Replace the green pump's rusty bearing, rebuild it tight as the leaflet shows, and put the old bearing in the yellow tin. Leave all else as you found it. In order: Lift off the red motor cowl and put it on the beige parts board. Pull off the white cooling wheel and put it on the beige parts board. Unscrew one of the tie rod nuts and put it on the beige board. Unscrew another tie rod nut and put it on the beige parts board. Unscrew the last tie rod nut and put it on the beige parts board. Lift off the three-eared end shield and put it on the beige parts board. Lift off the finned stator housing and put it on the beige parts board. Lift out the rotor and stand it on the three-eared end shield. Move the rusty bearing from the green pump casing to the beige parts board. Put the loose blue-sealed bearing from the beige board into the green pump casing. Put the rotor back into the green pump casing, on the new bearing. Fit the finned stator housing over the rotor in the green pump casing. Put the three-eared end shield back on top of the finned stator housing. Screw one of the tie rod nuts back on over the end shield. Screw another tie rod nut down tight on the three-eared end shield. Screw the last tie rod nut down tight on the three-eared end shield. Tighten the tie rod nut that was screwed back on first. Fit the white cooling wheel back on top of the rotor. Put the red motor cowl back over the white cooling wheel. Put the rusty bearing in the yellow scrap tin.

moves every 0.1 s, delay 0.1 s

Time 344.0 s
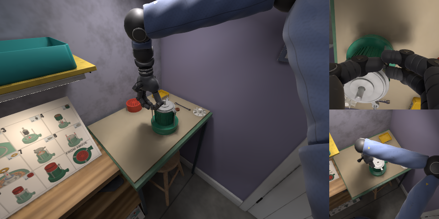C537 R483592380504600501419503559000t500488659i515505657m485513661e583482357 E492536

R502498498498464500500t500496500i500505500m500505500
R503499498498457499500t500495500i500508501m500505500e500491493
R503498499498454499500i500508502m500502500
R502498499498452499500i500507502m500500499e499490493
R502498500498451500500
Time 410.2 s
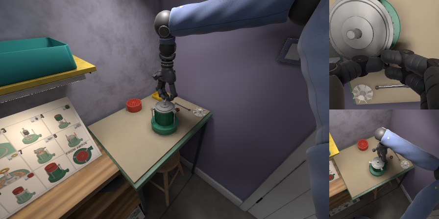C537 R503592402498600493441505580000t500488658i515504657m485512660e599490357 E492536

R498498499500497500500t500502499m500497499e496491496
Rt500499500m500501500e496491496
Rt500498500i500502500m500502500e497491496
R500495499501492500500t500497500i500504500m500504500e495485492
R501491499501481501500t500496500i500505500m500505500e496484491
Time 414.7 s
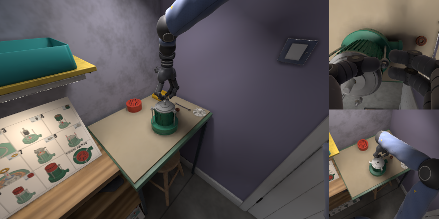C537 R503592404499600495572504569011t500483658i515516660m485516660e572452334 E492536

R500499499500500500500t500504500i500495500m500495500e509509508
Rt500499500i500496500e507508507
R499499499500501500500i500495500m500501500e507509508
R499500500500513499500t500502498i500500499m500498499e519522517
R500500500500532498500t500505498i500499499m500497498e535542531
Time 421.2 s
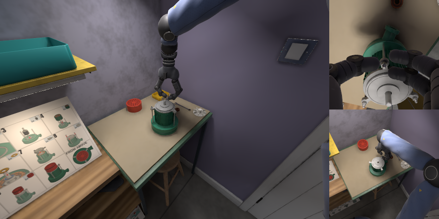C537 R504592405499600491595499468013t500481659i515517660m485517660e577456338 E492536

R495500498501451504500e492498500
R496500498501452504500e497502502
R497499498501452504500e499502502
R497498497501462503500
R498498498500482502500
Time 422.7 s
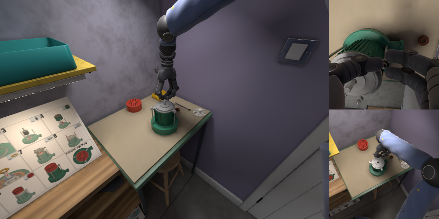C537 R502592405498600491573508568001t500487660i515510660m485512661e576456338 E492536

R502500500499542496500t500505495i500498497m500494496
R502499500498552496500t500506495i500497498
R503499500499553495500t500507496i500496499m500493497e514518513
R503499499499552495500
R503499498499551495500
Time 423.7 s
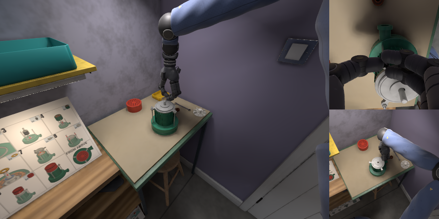C537 R505592404497600490560494420000t500488658i515505657m485512661e592473348 E492536

R500499495498549495500e507515508
R500499495498548495500e507515508
R499499495498548495500t500507497i500499500m500490494e506515508
R498499495498548495500e505515508
R498499495498548494500e504515508
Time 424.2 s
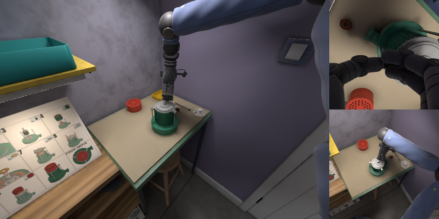C537 R506592403497599489473489404000t500488658i515505657m485513662e597479351 E492536

R497500496498548494500e503514509
R497500496498548494500e503514508
R496500497499548495500e503514508
R496500497499548495500e502514508
R496500498498548495500e500514508
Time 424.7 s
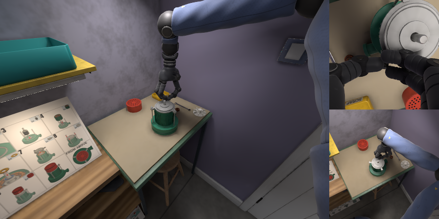C537 R505592401497599489407493463000t500488659i515504657m485513661e599486355 E492536

R495500499498547495500e499514508
R496500499499533496500e499510506
R498500499499515498500
hold
hold
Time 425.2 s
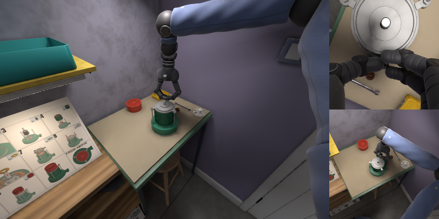C537 R504592401497599488404500528000t500488659i515504658m485513661e599490357 E492536

Rt500504498m500493497e498497499
R499499499500496500500t500501499m500498499
R501498499501479502500t500499500i500501500m500501500e497491496
R502498499501461505500t500497500i500503500m500503500
R503497499501453506500t500496500i500504500m500504500e498489494
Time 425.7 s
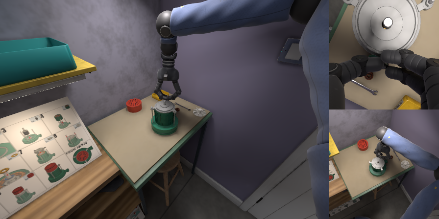C537 R504592401497599488401499516000t500488659i515504658m485513661e598487356 E492536

R502498499502451506500t500494500i500509501m500506500
R502498500502452506500i500509502m500502500e496489494
R502499501501452505500i500508502m500500499
R501499502501452505500m500499499
R501499502502452506500e494489495
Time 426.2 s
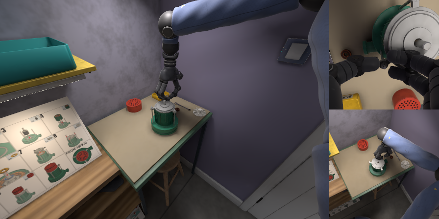C537 R505591402497599488426490434012t500482659i515514659m485518661e597481352 E492536

R500499502502451506500
R500498501502451506500
R499499502501452506500e491489495
R499499503501452506500
R497498502502450506500
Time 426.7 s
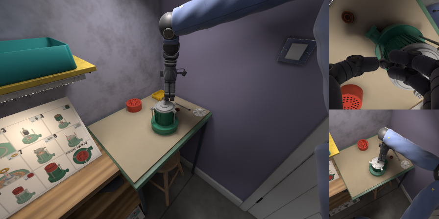C537 R506592403497599488508488401013t500481659i515516659m485517660e593474349 E492536

R497499501502450506500e488488494
R497499501502450506500
R497498501502450506500
R497498501502450506500e486487493
R495498500502450506500
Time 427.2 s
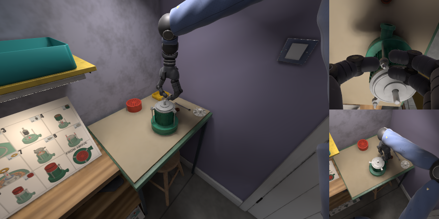C537 R505592405497599488585496448013t500481659i515516659m485517660e586467345 E492536

R495500499501449506500
R496500498501447506500e483487493
R496500498502447507500e483486491
R496499497502448507500
R498498497501464505500
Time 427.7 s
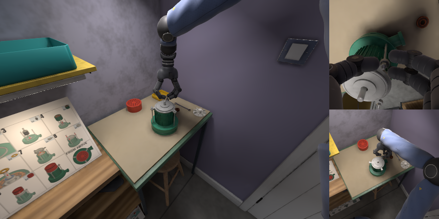C537 R503593405497599488591507541013t500481659i515516660m485517660e577458340 E492536

R499498498501485502500
hold
R499499499500500500500
hold
Rt500503500i500499501m500498500
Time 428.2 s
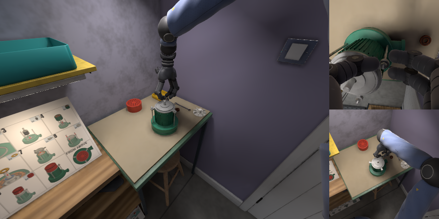C537 R502593405497599488572510569013t500481659i515516660m485517660e574456338 E492536

R499498499500501500500t500506500i500496501m500495500
R499499499500502499500t500506499i500495500m500495500e505507506
Rt500505500i500495500m500495500
R500499499500499500500t500504500i500495500m500495500
R499498499500499500500t500499500i500495500m500500499
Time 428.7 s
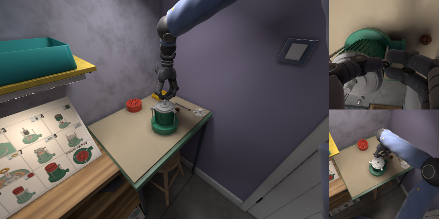C537 R502593405497599488573510567003t500487659i515512660m485513660e576457339 E492536

R499499499500502500500t500501498i500499499m500498498
R500499500500518498500t500504496i500499498m500496497
R502499500499538495500t500506496i500497497m500493497
R502499500498549494500
R503499500498552494500t500507496
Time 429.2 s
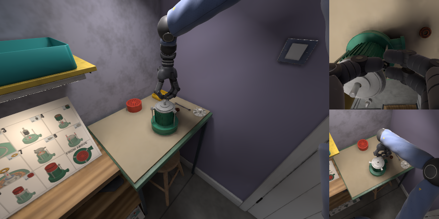C537 R503593405497599488589508545000t500487659i515508658m485513660e579459341 E492536

R503499499498552493500m500492496e514517512
R503499498498551493500t500507496i500499500
R503499498498550493500
R503499497498550493500i500499500m500491495e513517510
R502499496499550493500
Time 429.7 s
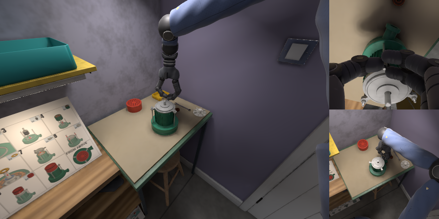C537 R505593405497599487588497453000t500488659i515505657m485513661e588469346 E492536

R501499496499550493500e511516509
R501499495498550493500e510516509
R500499495498549494500e509516509
R500499495498548494500e508515508
R499499495498548493500e506515508
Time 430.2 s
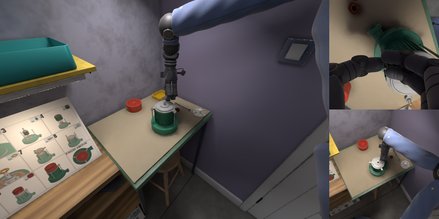C537 R506593404496599487513488402000t500488658i515505657m485513661e594476350 E492536

R498499495498548493500e505515508
R498499495499547493500e505515508
R497499495499547493500e504515508
R496499496498548494500e503514508
R496499497498548494500e503514508
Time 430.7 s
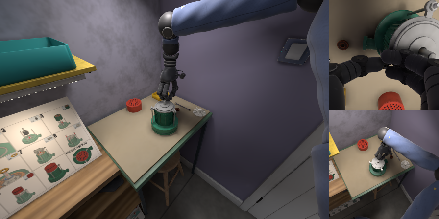C537 R506592402497599487431489429000t500488658i515505657m485513661e597483353 E492536

R496499497498548494500e502514508
R495499498498548493500e501514508
R495500499499548493500e500513508
R496500499499538495500e500510506
R498499499499520498500e500506503
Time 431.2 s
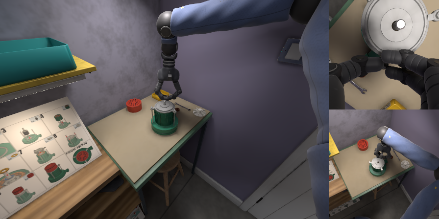C537 R504592401497599487401498511000t500488659i515504657m485513661e598489357 E492536

hold
R499499499
hold
Rt500504498m500494497
R499498499t500501500m500499500e497496499
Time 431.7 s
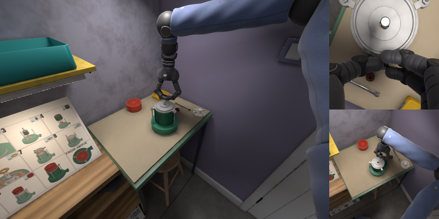C537 R504592401496599486404500528000t500488659i515504657m485513661e599490357 E492536

R500498499501491501500t500499500i500501500m500501500e496492497
R501497499501472503500t500497500i500503500m500503500
R502497499501458505500t500495500i500505500m500505500e497490495
R502498499502452506500t500495500i500509501m500505500
R503499499502452507500i500508502m500502500e498490494
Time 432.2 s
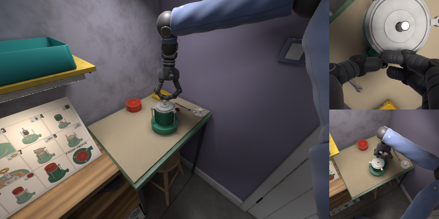C537 R504592401497599486401495484005t500484659i515508657m485516661e597485355 E492536

R502499500501452507500i500507502m500500499
R502499501502452506500
R501498502502452506500e494488495
R500499502502452506500i500501501
R500499502502452506500i500501501e492488495
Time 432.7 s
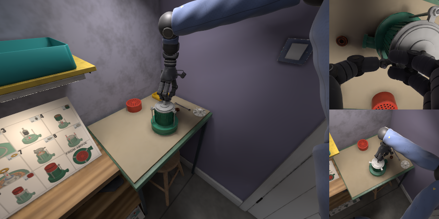C537 R506592402497599486453487413012t500482659i515516659m485517660e596479351 E492536

R500499502501452507500
R499498502501452507500e490489494
R499499502502451507500
R498498502502450507500
R497498502502450507500e486486494
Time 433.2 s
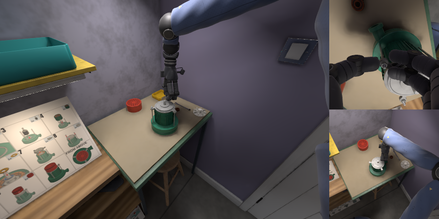C537 R506592404497599486542489410012t500482659i515516660m485517660e591472348 E492536

R496499502502450507500
R496499500502450507500
R496499500502449507500
R496499500502449507500e483486492
R496499499502449507500
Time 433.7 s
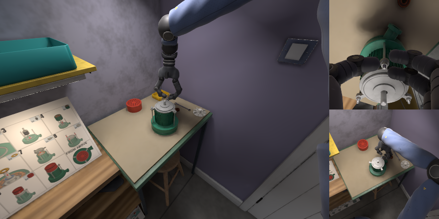C537 R504593405497599486598501482012t500482659i515516660m485517660e583464344 E492536

R496499498502448507500
R496500497502447507500
R496499497502452507500
R497498497501472504500
R499498499501491502500
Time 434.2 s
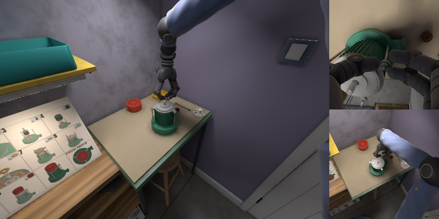C537 R502593405497599486574511566012t500482659i515517660m485517660e574456338 E492536

hold
R500499499500500500500
hold
hold
R499498499500502499500t500505500i500495500m500495500
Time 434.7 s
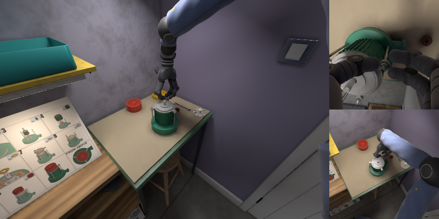C537 R502593405497599487572512569012t500482659i515517660m485517660e573455338 E492536

R500499499500503499500e504507506
R499499499500501500500t500505500i500495500m500495500e507509508
R499499499500499501500t500504500i500495500m500495500e507509507
R499498499500500500500t500504500i500495500m500495500e506509507
Rt500502498i500498499m500498499e506510508
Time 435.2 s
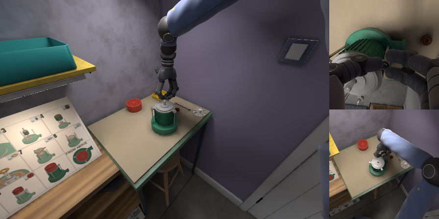C537 R502593405496599487573512568002t500487660i515510660m485512661e576457339 E492536

Rt500508493i500495496m500493495e506509508
R499500498500499500500t500513489i500491493m500488491e505509508
Rt500515489i500491494m500486491e505509507
R499498499500501500500t500516489i500492496m500484491e506510507
R499498499500501500500i500495498e506510508
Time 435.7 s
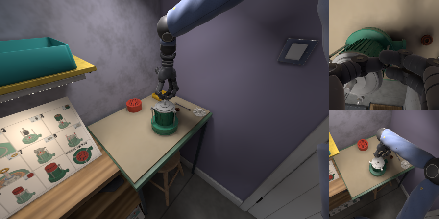C537 R502593404497599487573512567000t500488659i515502655m485513660e579461342 E492536

R499499499500499500500m500483491e505509508
R499499499500499500500t500516489i500495498m500482491e505509507
R499499499500505499500e509514510
R500499500499523497500e520531520
R502500500499541494500e522535522
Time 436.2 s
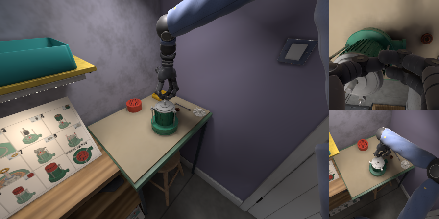C537 R502593405497599487578511562000t500489659i515501656m485514661e584466345 E492536

R503500500498550493500t500516489i500494497m500480490
R503500500498552493500
R503500499499551493500
R503500498499550493500e508515507
R502500497498549493500t500517488m500480488
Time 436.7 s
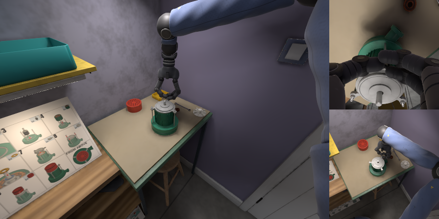C537 R504593405497599487597500476000t500489659i515500656m485513662e593479352 E492536

R502500496498548493500
R501500496499542494500e504506503
R501500496499533495500e501502501
R500500496499528496500e502505503
R500500496499526496500e503508504
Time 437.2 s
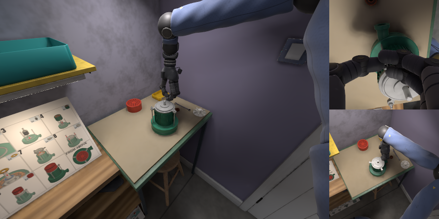C537 R505592405497599487553490416000t500489659i515500656m485513663e596483354 E492536

R500500496499526496500e499499500
R500500496499526496500t500517489m500479486e497494497
R499500496500527496500e499499500
R499500496499527496500e502506503
R499500496499527496500
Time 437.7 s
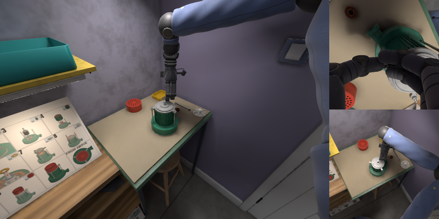C537 R506593404497599487506487401000t500489659i515500656m485513663e597482353 E492536

R499500496499526496500e500503502
R499500496499526496500e497495498
R498500496499527496500e498497499
R498500496500527496500e501504502
R498500497500527496500e502508504
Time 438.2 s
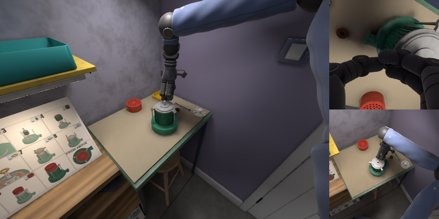C537 R506592403497599487458486410000t500489659i515500656m485513663e597482353 E492536

R498500497499527496500e501506503
R498500497499527496500t500516490i500494496m500478486e497497499
R497500497499526496500e496496499
R499499499500499500500e500503502
hold
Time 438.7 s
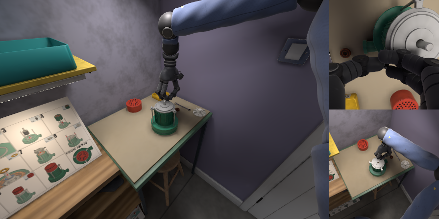C537 R506592402497599487422489438000t500489660i515500657m485514663e597482353 E492536

hold
hold
hold
R499499498500498500500t500514491i500495496m500479487
R499498498500497500500t500507496i500498498m500490494
R499498499500499500500t500499500i500501500m500501500
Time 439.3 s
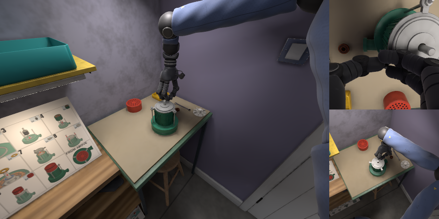C537 R506592402497599487431488429000t500489660i515500657m485513663e597482353 E492536

R499496498500502500500t500498500i500502500m500502500
R499494498t500497500i500503500m500504500
R500490498501498500500t500494500i500510501m500506500
R500483496504485502500t500494499i500513502m500504498
R501477491506470505500i500512503m500501498
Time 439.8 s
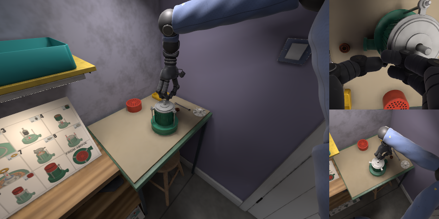C537 R506589402497599487433489426005t500485660i515507657m485518663e597481352 E492536

R505483479508459505500m500499498e521483479
R510492468510454505500e529485476
R511500461510453504500e533490476
R512503459510454503500e534495477
R511506461510456501500i500501500m500499500e531498480
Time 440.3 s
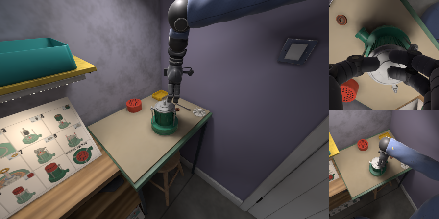C537 R510585388493600501506501400012t500482659i515516660m485518660e609473341 E492536

R509507466509460500500e526500483
R505508478507470500500e517502490
R502508489504480500500
R500505496502490499500
hold
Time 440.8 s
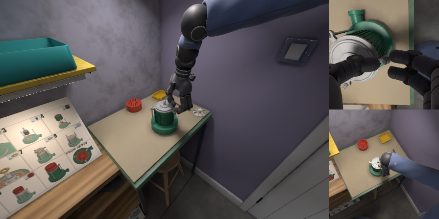C536 R514589376490599510559514421013t500481659i515517660m485517660e620472334 E492536

R499499499500500500500
hold
hold
R499500499499502500500
R499502499499504501500
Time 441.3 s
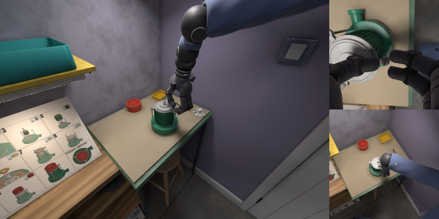C537 R514590376490599510560514421013t500481659i515517660m485517660e620472334 E492536

R500504498500505501500
R500505498500504500500
R499504498500502500500
R499502499
hold
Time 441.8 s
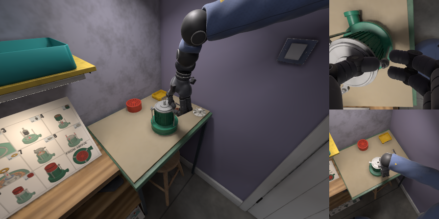C537 R514592376490599510555514417013t500481659i515517660m485517660e620474335 E492536

hold
hold
R499499499500502500500t500505500i500495500m500495500
hold
Rt500505500m500495500
R499499498500499500500t500504500i500495500m500494500
